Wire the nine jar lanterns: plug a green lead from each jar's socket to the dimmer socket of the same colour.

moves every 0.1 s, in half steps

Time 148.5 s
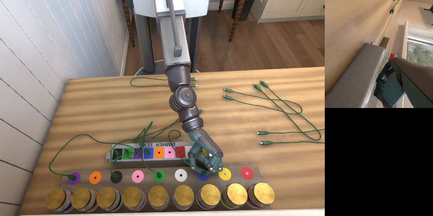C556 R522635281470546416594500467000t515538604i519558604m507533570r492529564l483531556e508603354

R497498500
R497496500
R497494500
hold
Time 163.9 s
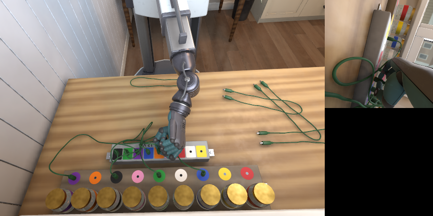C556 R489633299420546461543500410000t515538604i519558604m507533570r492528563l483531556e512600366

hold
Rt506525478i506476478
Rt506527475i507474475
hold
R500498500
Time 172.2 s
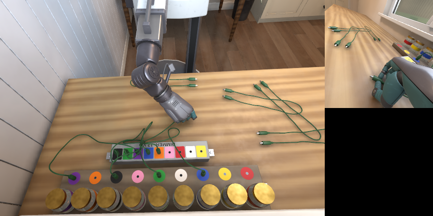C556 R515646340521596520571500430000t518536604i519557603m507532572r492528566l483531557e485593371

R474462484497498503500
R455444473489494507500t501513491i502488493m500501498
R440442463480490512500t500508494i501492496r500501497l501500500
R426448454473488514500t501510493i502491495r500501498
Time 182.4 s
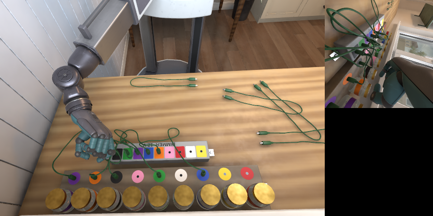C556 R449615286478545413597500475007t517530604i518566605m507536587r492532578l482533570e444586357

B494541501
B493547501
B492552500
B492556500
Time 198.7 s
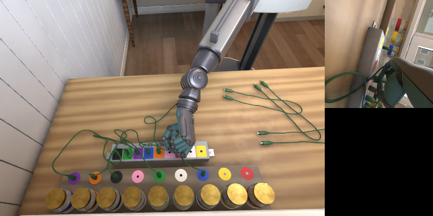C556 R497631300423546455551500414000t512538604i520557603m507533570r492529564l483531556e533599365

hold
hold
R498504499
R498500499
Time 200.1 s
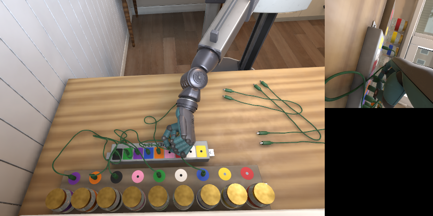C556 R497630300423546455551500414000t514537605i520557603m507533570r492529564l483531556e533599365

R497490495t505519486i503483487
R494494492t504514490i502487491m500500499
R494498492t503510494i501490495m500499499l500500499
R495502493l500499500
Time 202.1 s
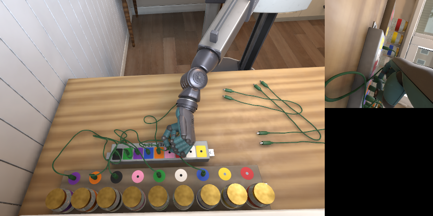C556 R497631300424546455551500414000t513537605i519556604m507533570r493529563l483531556e533599365

R500488497
R500482497t506520486i504483486
R500478497t504516490i503486490m500500499l501500500
R500476497501500496500t503511493i502490494m500499499l501500499
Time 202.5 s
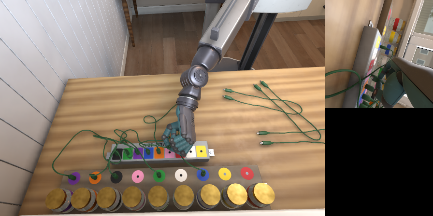C556 R497628300424546455551500414000t516537605i519556604m507533570r493529563l483531556e533596365

R498478499506500490500l501500500
R497480497511500481500
R497480497515500476500
R497484497514500477500
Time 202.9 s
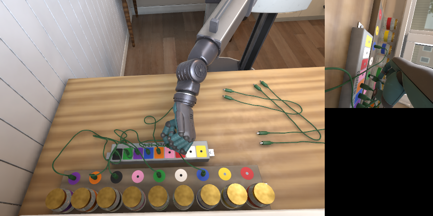C556 R497624299430558458551500414000t516536605i519557604m507532569r493528563l483531556e530588363

R497486497510500482500
R498494499506500490500
R498498499504500495500
hold
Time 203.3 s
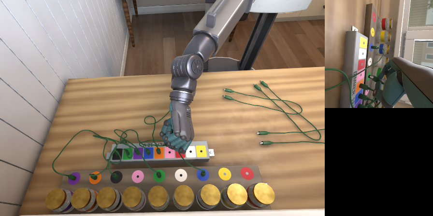C556 R496622300435566462551500414000t516536605i519557604m507532569r493528563l483531556e527584361

hold
R501500498
hold
R501502498499500502500
R499512494493500512500
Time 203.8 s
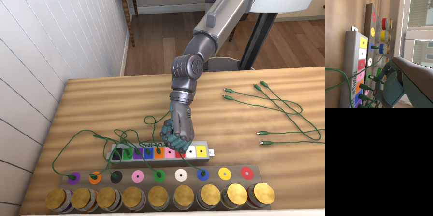C556 R496623299434565461551500414000t516536605i519557604m507532569r493528563l483531556e527584361

R499524492486500523500
R499530492484500526500
R499528494485500524500t502512492i502489493m500501501l500500501
R500524497490502518500t502511493i502490493
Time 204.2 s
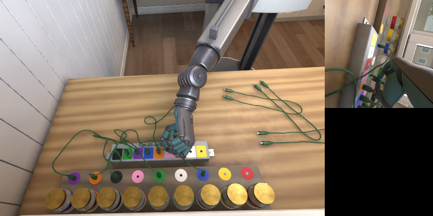C556 R496628297425548455551500414000t516536605i520557604m507532569r493528563l483531556e532594363

R498520499494502510500
R498516499l501500501
R500510500
R503508503
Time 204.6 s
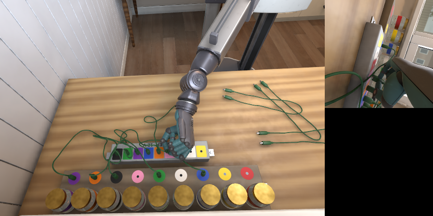C556 R496630298423545455550500414000t516536605i520557604m507533570r493528563l483531556e533599363

R506508505
R509508508t503512492i502489493
R508508509t503514491i502487492
R505510504t504516489i503486490
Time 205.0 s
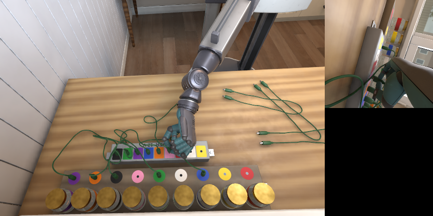C556 R497631299423545455550499414000t515537605i519557604m507533570r493528563l483531556e534599364

Rt505518488i504484489
R500508497t505520486i504482486
Rt505522484i505481485
hold
hold
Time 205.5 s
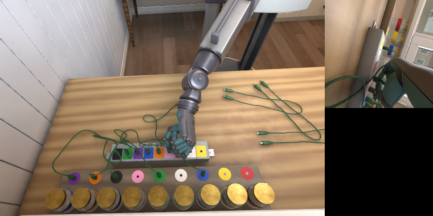C556 R497631299423545455550499414000t516537605i519557604m507533570r493528563l483531556e534600365

R503510500t506527477i506476478
R506514502t507529475i507475476
R503518500
R497518497
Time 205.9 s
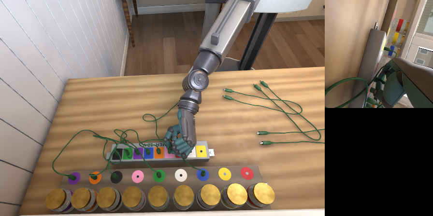C556 R497633299423545455550499414000t515537605i519557604m507533570r493528563l483531556e534601365

R498516496
R500520497
hold
hold
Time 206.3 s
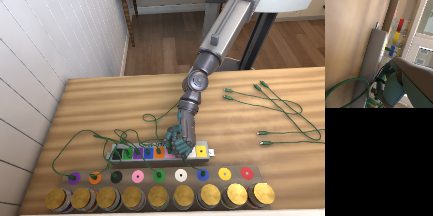C556 R497633299423545455550499413000t514538604i519558604m507533570r493528563l483531556e534602365

hold
R500508497
R501500498
R501496498
R501494498
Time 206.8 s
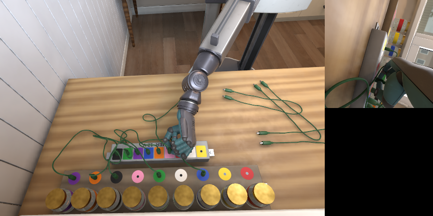C556 R497633299423545455550500414000t514538605i519557604m507533570r493528563l483531556e534601365

hold
hold
hold
hold
hold
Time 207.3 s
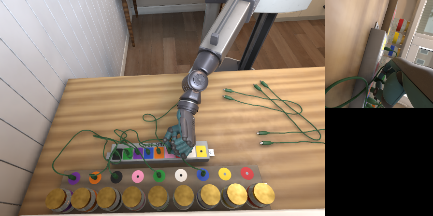C556 R497633299423545455550500414000t516538605i519557604m507533570r493528563l483531556e534601365

R501500498i507475475l500500501
R500500497t505523480i505479481m500500503r499501502l500500502
R501498498t503510492i502492493m500499507r499499505l500500505
R503496500t502496499i499506500m499503513r499501508l500500510
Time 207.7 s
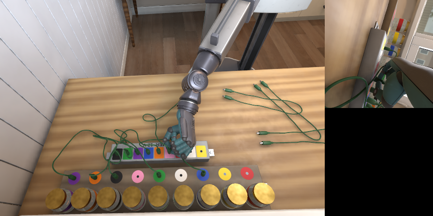C556 R497632299423545455551500414000t516537605i520557604m507532574r492528567l482531559e534601365

R512492505t501491501i498509501m499502509l500501508
R521490509t501490501i498511502m499503509r500501504
R524492515t500493501i498507502m500501503r500501503
R521494512t500498499i500502501m500501503r500501503l500501502
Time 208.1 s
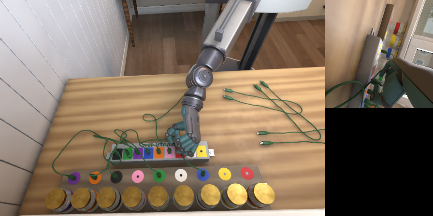C556 R501631302423545455551500414008t518528605i518567605m506535584r492530574l482532566e537599367

R512496507t500501499i500499500m500501503r500501503l500501502
Rr500501503l500501502
Rr500501503l500500504
hold
R502498501
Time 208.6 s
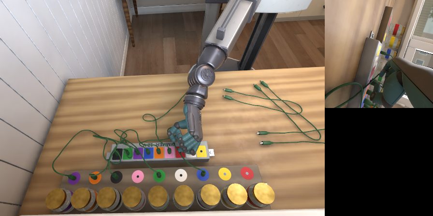C556 R502630302423545455550500414007t518529604i518567605m506536587r492531578l482532570e539599368

R512484507
R525470513
R537466521504498495500
R544472526509496489500
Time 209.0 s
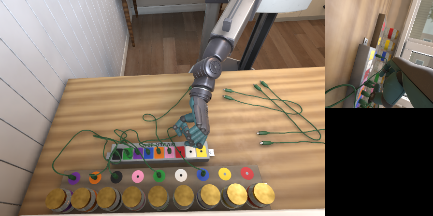C556 R508625306424547455551500414007t518529604i518567605m506536587r492531578l482532570e543594371

R550484531514496483500
R554496535518496479500
R556502536519494477500
R556506536519494477500
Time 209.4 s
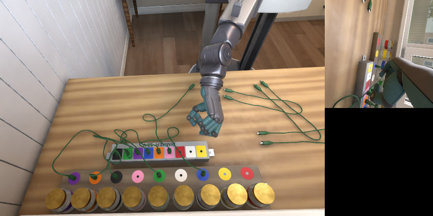C556 R520624313434563459555503416007t518529604i518567605m506536587r492531578l482532570e548586376

R556508536519494477500
R556506536519494477500
R554506535519496477500
R557508535519494477500
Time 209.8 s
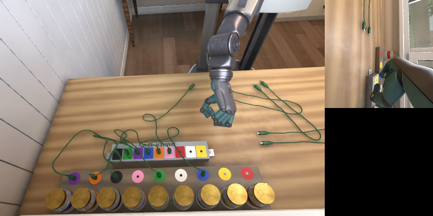C556 R533626321447578467558505419007t518529604i518567605m506536587r492531578l482532570e553581380

R557508535519494477500
R556508533519494477500
R556508533519494477500
R554508535519494477500
